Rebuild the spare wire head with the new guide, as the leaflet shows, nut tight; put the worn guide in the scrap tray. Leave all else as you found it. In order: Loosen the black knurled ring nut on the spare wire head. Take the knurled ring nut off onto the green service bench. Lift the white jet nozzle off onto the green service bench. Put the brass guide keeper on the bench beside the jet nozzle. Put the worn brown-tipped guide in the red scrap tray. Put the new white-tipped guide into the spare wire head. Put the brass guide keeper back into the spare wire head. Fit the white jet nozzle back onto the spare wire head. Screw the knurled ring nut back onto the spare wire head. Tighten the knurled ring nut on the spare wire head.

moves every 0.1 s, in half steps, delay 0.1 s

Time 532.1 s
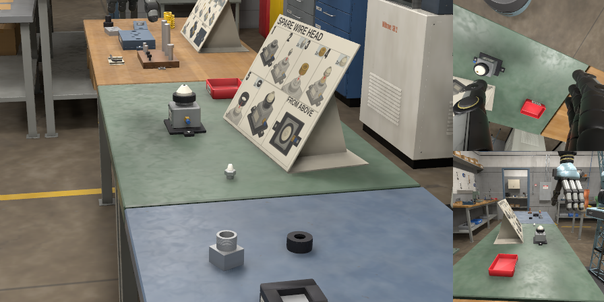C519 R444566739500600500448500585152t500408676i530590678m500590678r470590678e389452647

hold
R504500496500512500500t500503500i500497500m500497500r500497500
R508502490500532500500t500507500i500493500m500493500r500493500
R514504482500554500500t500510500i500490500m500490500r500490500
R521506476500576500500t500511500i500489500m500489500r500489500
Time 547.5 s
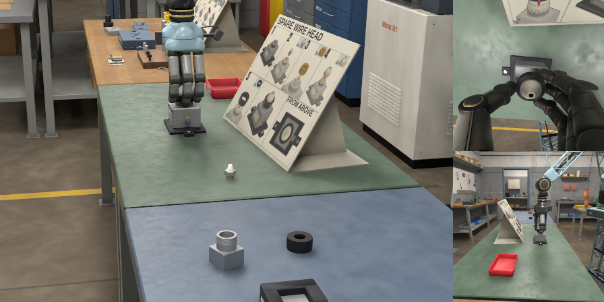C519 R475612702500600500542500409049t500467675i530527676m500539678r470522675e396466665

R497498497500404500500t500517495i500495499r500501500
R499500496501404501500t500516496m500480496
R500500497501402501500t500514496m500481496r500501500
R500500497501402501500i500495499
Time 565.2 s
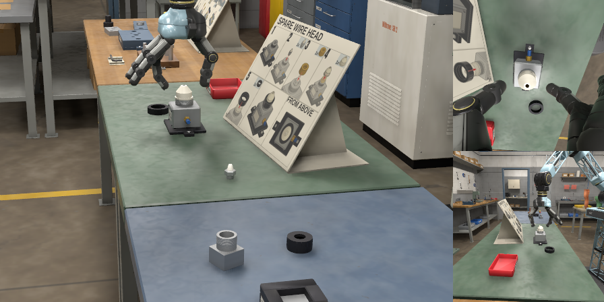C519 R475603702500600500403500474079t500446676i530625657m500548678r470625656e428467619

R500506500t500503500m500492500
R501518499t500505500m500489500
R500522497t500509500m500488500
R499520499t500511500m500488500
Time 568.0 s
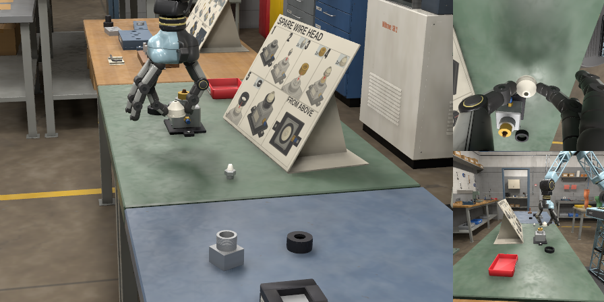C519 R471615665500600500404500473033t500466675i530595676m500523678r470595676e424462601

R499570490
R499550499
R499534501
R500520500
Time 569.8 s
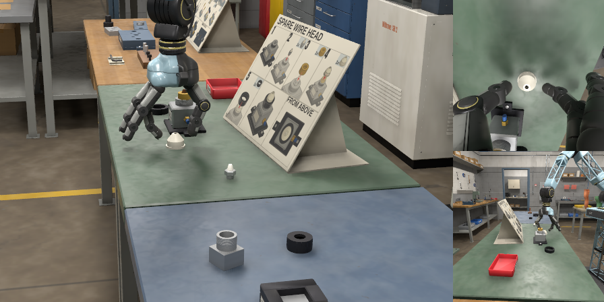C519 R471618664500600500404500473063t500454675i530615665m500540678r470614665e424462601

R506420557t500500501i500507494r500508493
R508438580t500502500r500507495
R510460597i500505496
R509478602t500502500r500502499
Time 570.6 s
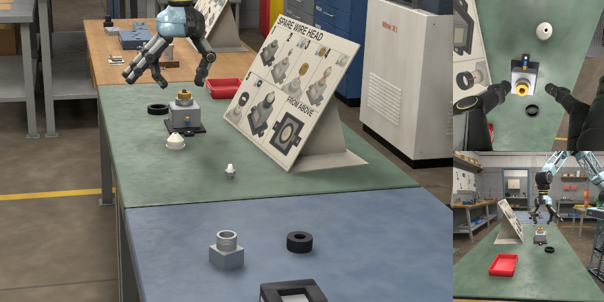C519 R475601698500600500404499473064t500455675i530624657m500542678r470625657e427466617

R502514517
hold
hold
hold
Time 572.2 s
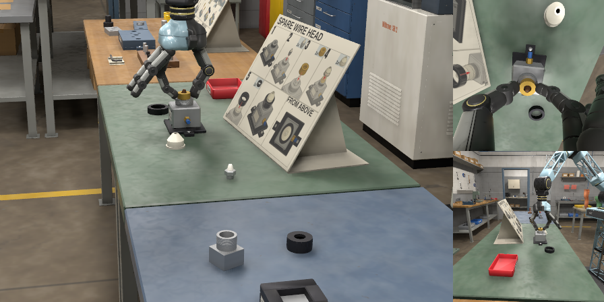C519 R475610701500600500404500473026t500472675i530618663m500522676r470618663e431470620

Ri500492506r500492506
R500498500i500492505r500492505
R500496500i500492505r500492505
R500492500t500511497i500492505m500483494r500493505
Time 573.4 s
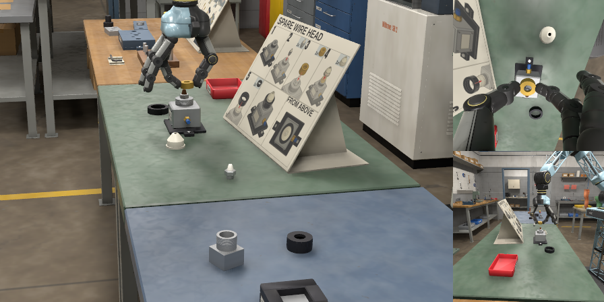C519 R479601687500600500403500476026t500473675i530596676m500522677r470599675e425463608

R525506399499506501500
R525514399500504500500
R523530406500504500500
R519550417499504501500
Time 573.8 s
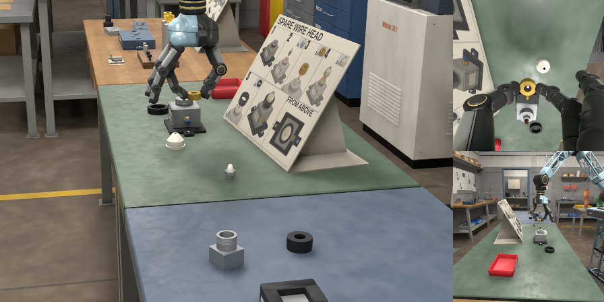C519 R484604662500600500402500480026t500473675i530595676m500522677r470596676e423461597

R517572441499504501500r500498500
R510582461
R504578483
R500564494
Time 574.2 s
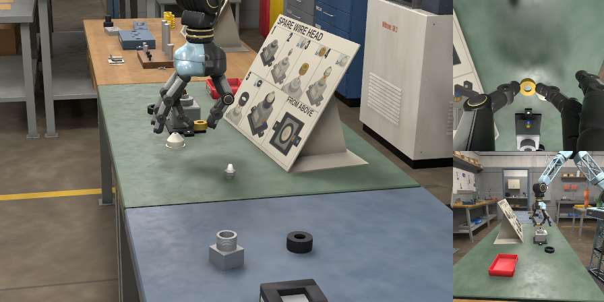C519 R487619653499600500402499481026t500473675i530595676m500522677r470594676e432468595

R500546500
R500530500
R499514501
hold
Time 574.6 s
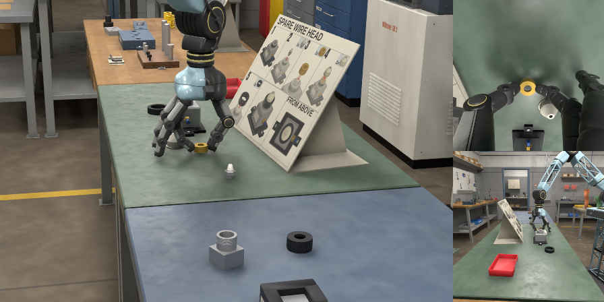C519 R487628653499600500402499482026t500473675i530595676m500522677r470594676e435472597

hold
Rt500509497m500487495
R500500500501500499500t500503499m500495498
Rt500499500m500501500
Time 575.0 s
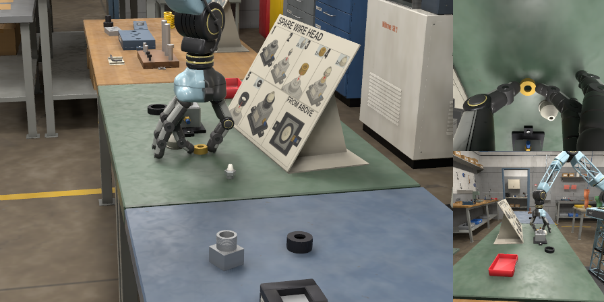C519 R487628653500600500402500482027t500473675i530595676m500523677r470594676e435472597

R500498500500500500500
Rt500499500
R500498500t500499500m500501500
R500496500t500497500i500502499m500503500r500502499
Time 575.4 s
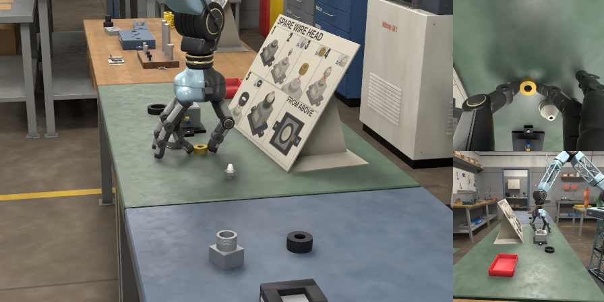C519 R487628653500600500402500481030t500471675i530595676m500524677r470594676e435471597

R500488500t500496500
R500468500t500497500i500504498r500504498
R499444501t500499500i500515492m500503500r500516492
R495420513i500517490r500520489
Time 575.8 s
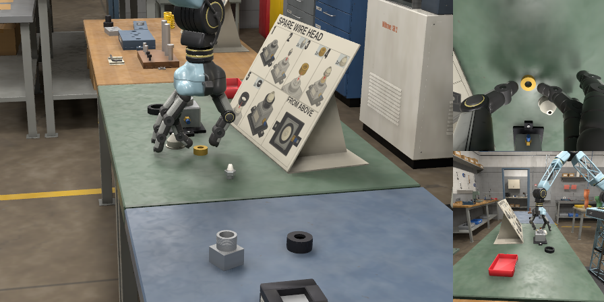C519 R487621653500600500402500482036t500468675i530600674m500527677r470599674e431468595

R492408529500498503500i500516490m500502501
R487418555i500515490r500515489
R484436574498496504500i500511492m500501501r500511492
R479460592498496507500i500509493r500508493
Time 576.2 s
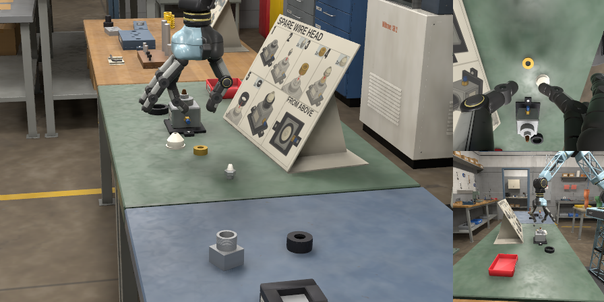C519 R484604664499600500402499480038t500468675i530620661m500530678r470620661e424462597

R477478602498496507500t500500501r500504496
R477492602500494506500r500502498
R475500604500494506500
R476500595498496504500i500501499
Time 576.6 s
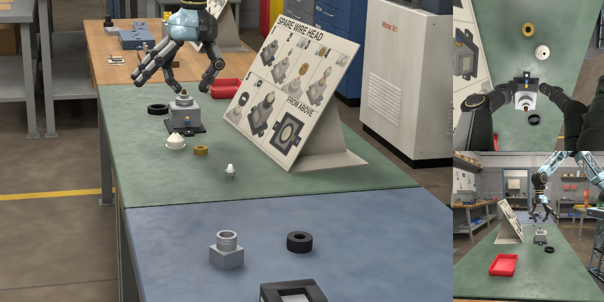C519 R478601689494600498403493476039t500468676i530624658m500530678r470625657e428466609

R479502584500496503500
R484502563
R490504542500498503500
R495502524
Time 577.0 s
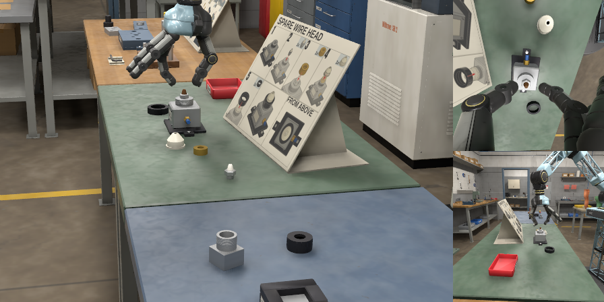C519 R475601700492600497404492474039t500468676i530625657m500530678r470625657e431470618

hold
hold
hold
R501510499500498500500t500503500m500498500
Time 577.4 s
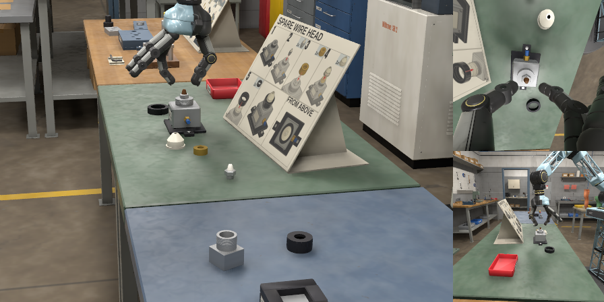C519 R475601702492600497404491474039t500468676i530625657m500530678r470625657e432470618

R501520499500496500500t500506500m500494500
R501524499501496499500
R501520499501496499500t500506500m500494500
R499514499500496500500t500506500m500494500
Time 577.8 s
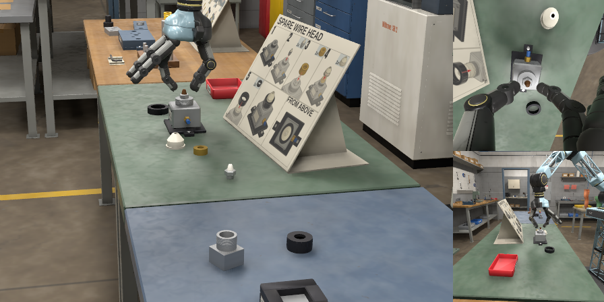C519 R475606701492600498405492471026t500474676i530625657m500524678r470625657e434472619

R500510500t500506500m500494500
Rt500506500m500494500
Rt500506500m500494500
Rt500506500m500494500
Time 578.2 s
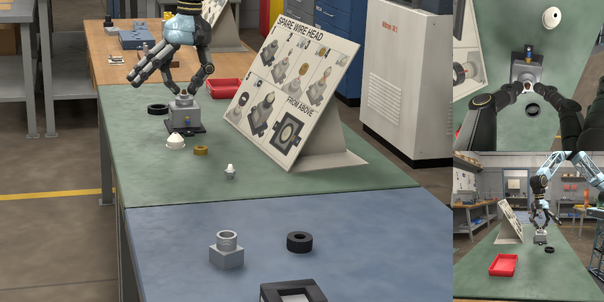C519 R475607701492600497405492470015t500480676i530625657m500518678r470625657e434473619

Rt500506500m500494500
Rt500506500m500494500
Rt500501500m500494500
Rt500503498m500496498
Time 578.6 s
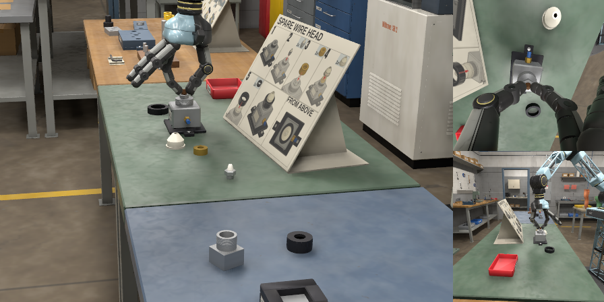C519 R476607701492600497405492470006t500484677i530625657m500513679r470625657e434473619

Rt500505497i500496503m500492496r500496503
Rt500509496i500493506m500489494r500493506
Ri500493506m500488495r500493506
Rt500509497i500492506r500492506
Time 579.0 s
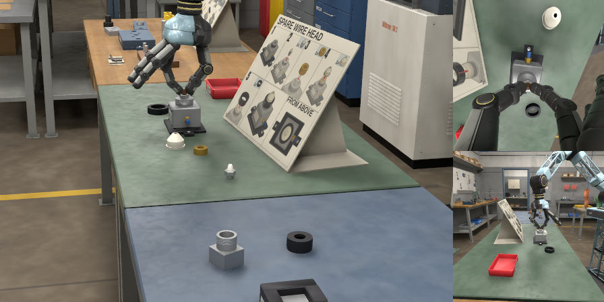C519 R476607701492600497405492470004t500484676i530619661m500512678r470619661e434473619

R500496500i500492506r500492506
R500492500i500492506r500492506
R500484500t500508497i500492505r500492505
R501478501i500492505m500488495r500492505
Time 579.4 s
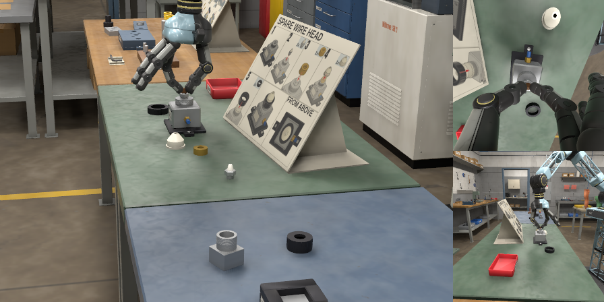C519 R476605701492600498405492470004t500485676i530610668m500512678r470610668e434472619

R502468511500506500500i500492505r500492505
R506464527501516501500i500492505r500492505
R513474559501532501500i500492504r500492504
R520490584503548500500i500495503r500493503
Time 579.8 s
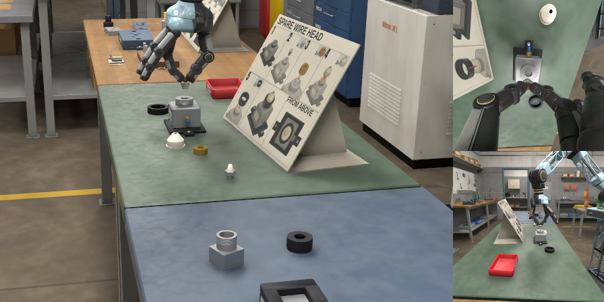C519 R477599708491600499402491483004t500485676i530601674m500512678r470601674e433472622

R522500599503556500500
R519500599503558500500i500497501r500496502
R521498597503558497500i500499500
R522500599503556497500
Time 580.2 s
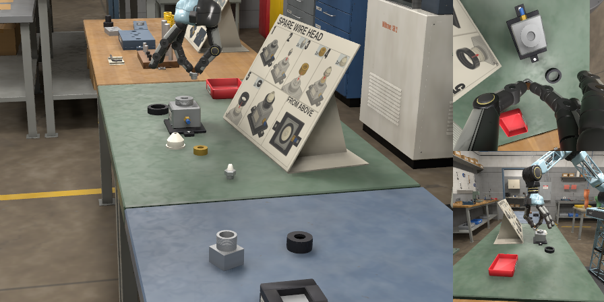C519 R482599730492600504404491526004t500485676i530596676m500512678r470595676e434479638

R522500599503556497500i500498500
R521500597503558497500
R521498600504558496500
R521500600504556496500
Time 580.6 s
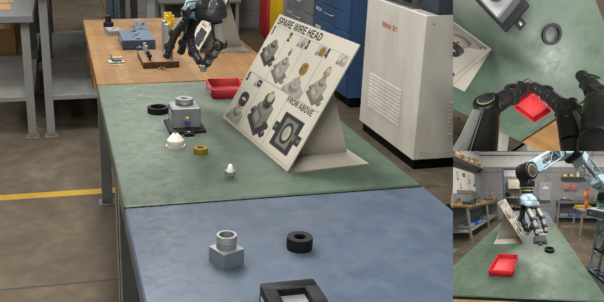C519 R487598751496600508424491564004t500485676i530594676m500512678r470594677e432487654

R522504599504556496500
R522506599504556496500
R520514596502556496500
R518528591502552496500
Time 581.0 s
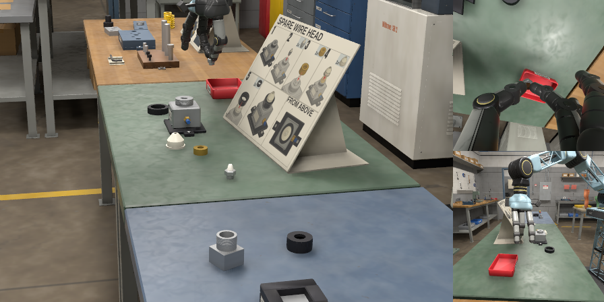C519 R492601775502600510462492592004t500485676i530594676m500512678r470594677e429501673

R515546576502542496500
R512554552502530496500
R509552527502516496500
R505544512503506497500
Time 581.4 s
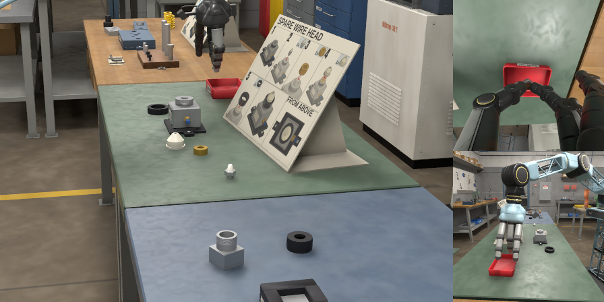C519 R494611785505599509480492598004t500485676i530594676m500512678r470594677e427517685

R501524501
hold
hold
R500500500
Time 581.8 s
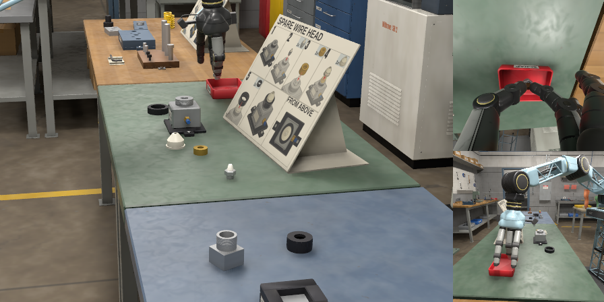C519 R494614785506599510480491598004t500485676i530594676m500512678r470594677e427518685

R501502499
R509510495500502500500
R517520492
R516532494
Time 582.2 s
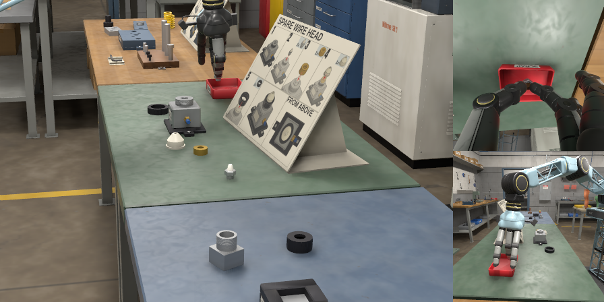C519 R496616785506599510481491598004t500485676i530594676m500512678r470594677e428520685

R506534497
R499528499
R499522499
hold
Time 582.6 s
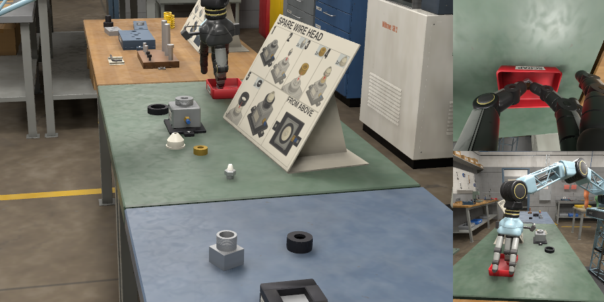C519 R497623784506599510481491598004t500485676i530594676m500512678r470594677e429523686

hold
R500498500
hold
Rt500506498m500491496
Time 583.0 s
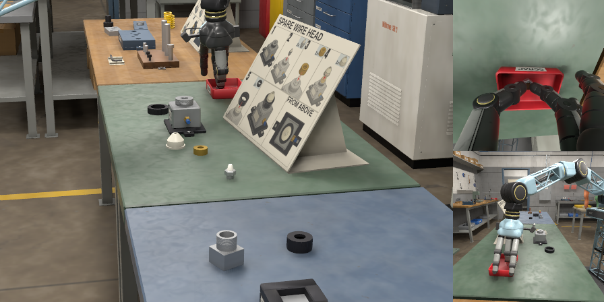C519 R497623784506599510481491598004t500485676i530594676m500512678r470594677e429523686

Rt500502499m500497499
R500496500499500499500t500499500m500501500
hold
Rt500499500m500501500
R500496497t500499500
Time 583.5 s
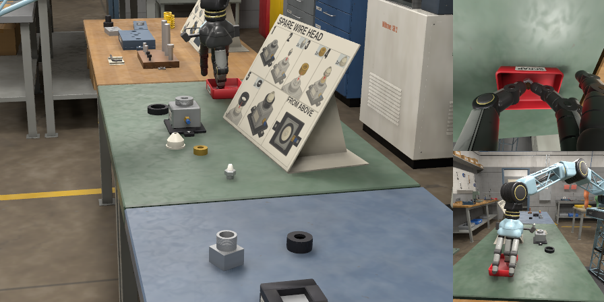C519 R497623784507599510481492598006t500484676i530594676m500513678r470594677e429523686

R500490497t500497500i500502499m500503500r500502499
R499468499t500493500i500511495m500507500r500511494
R499444493500498500500t500490500i500520489m500510500r500519489
R492430467500492500500t500490500m500510500r500520488e508432458
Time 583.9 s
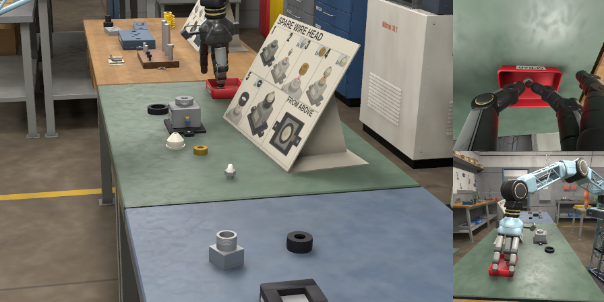C519 R497618784507599510481492598014t500480676i530600674m500517678r470599674e428519685

R485430436500484503500i500516489r500519488
R480450413500478503500i500512491r500513490
R475474404500476503500i500510493r500509493
R471492400497474503500i500507495
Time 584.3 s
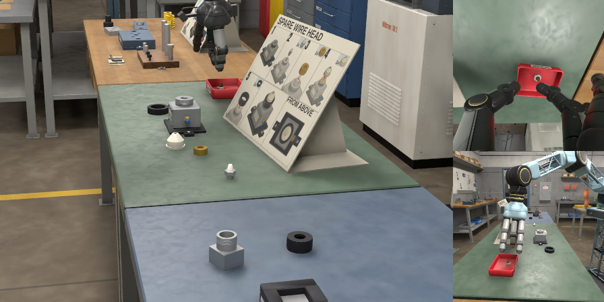C519 R493606770505599511469491595030t500472676i530620661m500525679r470621660e430497668

R475496393497474503500
R477498391498474504500
R481500390498474504500
R487502390497474503500i500501499
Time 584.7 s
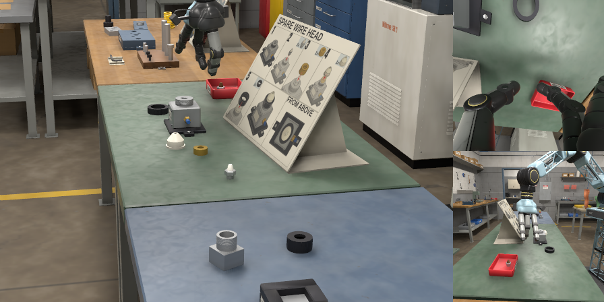C519 R487605747502599511451491587031t500472676i530624658m500526679r470624657e430482650

R491502389497474503500
R495500388498474504500
R501500388498474504500
R505500390497476503500
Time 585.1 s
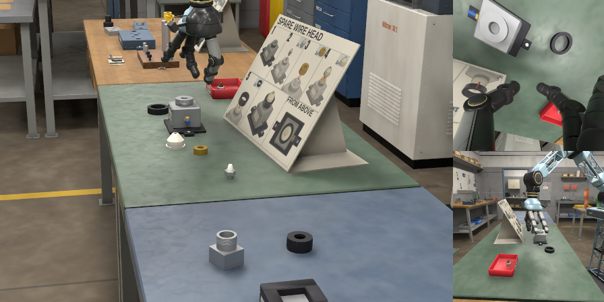C519 R486605719499599510433492573031t500472676i530623658m500526679r470624657e430473633

R507502391497476503500
R511500390497476503500
R515500389497476503500
R518500392497478503500
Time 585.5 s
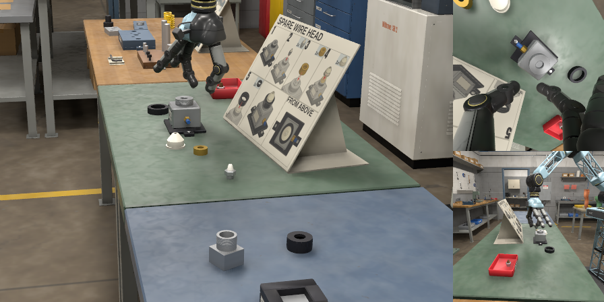C519 R487605698496600508422492562031t500472676i530623658m500526679r470624657e430468617

R519502393497478503500
R522502391499478501500
R524500392499478501500
R522498393499478501500
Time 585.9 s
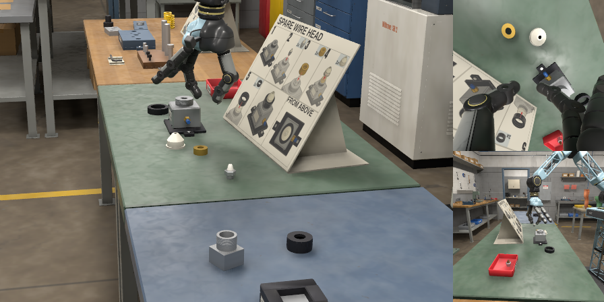C519 R491605674494600507412492547031t500472676i530623658m500526679r470624657e430466602

R522500393496478501500
R524500392496478501500
R525500394499478501500
R525502394499480501500
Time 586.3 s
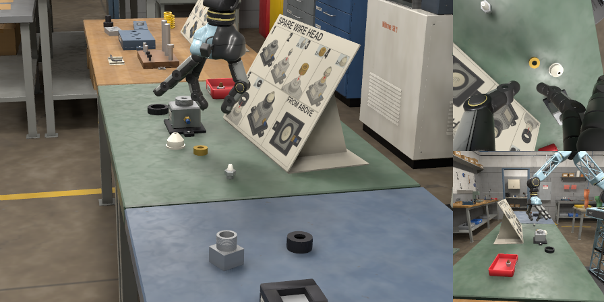C519 R496605651493600504405492531031t500472676i530623658m500526679r470624657e429466588

R522502393497480500500
R522508396497478500500
R520518398497478500500e504516442
R520536412497482500500e516528440
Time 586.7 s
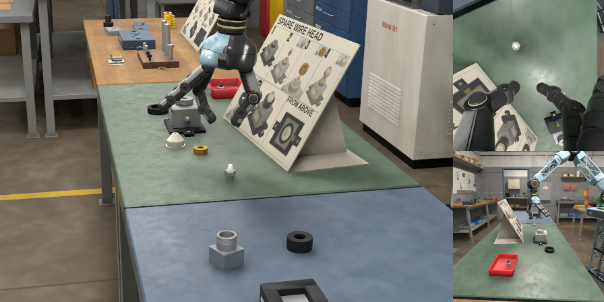C519 R501606627492600502401492515031t500472676i530623658m500526679r470624657e428468575

R516550431499486501500
R510552461
R504548483499498499500
R499528499
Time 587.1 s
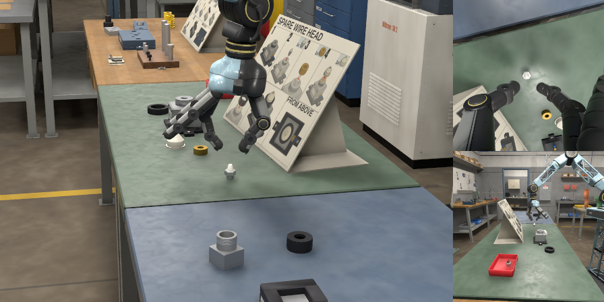C519 R504617615491600501401491506031t500472676i530623658m500526679r470624657e433475568

hold
R500500500
hold
R500500500500502500500t500502500m500498500
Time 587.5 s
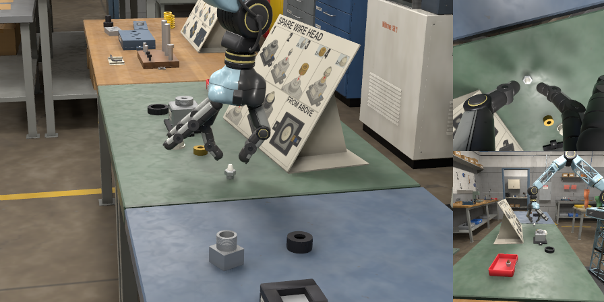C519 R504619615492600501401492506031t500472676i530623658m500526679r470624657e434475569

R500506500500520500500t500506500m500494500
R497512500500542500500
R499516501500552500500t500506500m500494500
R497516500500554500500t500506500m500494500
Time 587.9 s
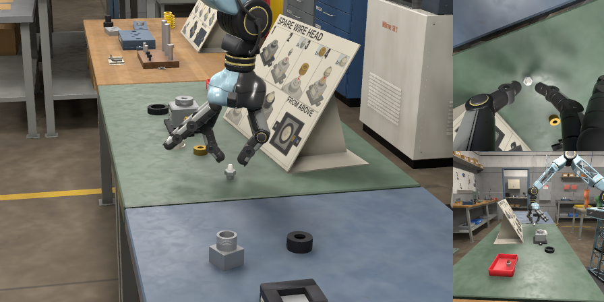C519 R504621615492600502404492527022t500476676i530623658m500521679r470624657e434474571

R497512500500546500500t500506500m500494500
R499508501500534500500t500506500m500494500
R500506500500522500500t500506500m500494500
R499506499500514500500t500506500m500494500
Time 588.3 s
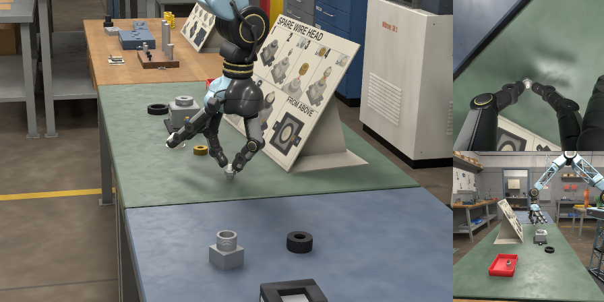C519 R503623615493600504417492556009t500482676i530623658m500514679r470624657e434474574

R499504499500508500500t500503500m500494500
Rt500502499i500501499m500495498
Rt500505497i500499501m500490495r500497502
Rt500508496i500494505m500486493r500493506
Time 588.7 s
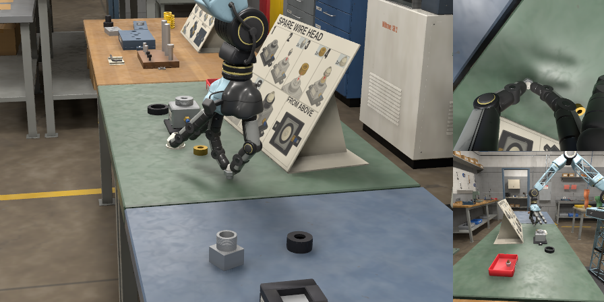C519 R503624615493600505420492560005t500484676i530623659m500512679r470624657e434474574

Ri500491507m500487494r500493506
Ri500491507r500492506
Rt500507497i500492506r500492506
R500496500i500492505r500492506
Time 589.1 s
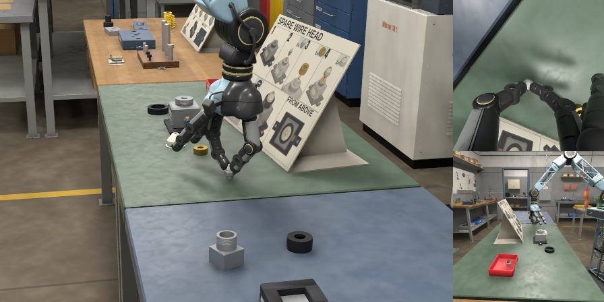C519 R503624615493600505420492560004t500485676i530613666m500512679r470614665e434474574

R500490500i500492505r500492505
R500468503i500493505r500492505
R498442507500498500500i500492505r500493504
R492422524500492500500i500494503r500493504
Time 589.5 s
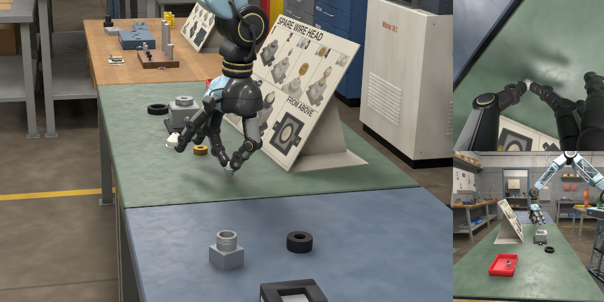C519 R503617615493600505420492559004t500485676i530605672m500512679r470605671e430470575

R484418545500486500500i500500499r500493504
R477432570500480500500i500500499
R472454591500474500500i500497501r500496502
R467478600499470501500i500494503
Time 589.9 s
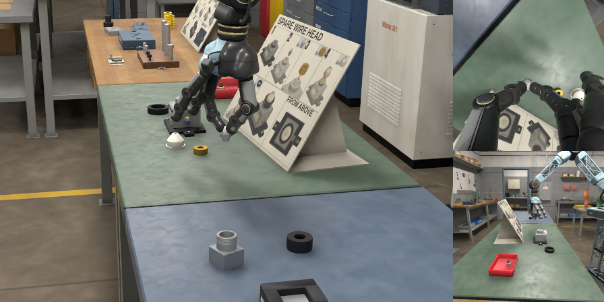C519 R499603629493600504412492547004t500485676i530601673m500512679r470599675e424463580

R465492605500468503500i500493503
R465498605501468501500
R467500603500470500500r500498500
R465500605500470500500
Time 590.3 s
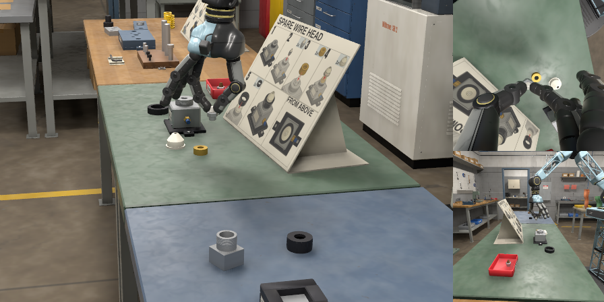C519 R492602649492600502404492527004t500485676i530595676m500512679r470598675e426464590

R465500607501468501500
R465500605501468501500r500499501
R465500605501470499500
R465498605501470499500
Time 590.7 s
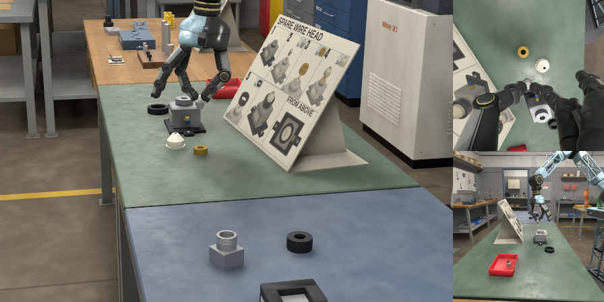C519 R484602675492600500400492501004t500485676i530595676m500512679r470596676e430467601

R465498602500470500500
R471500594500472500500
R472502582503476500500
R477506561503482500500
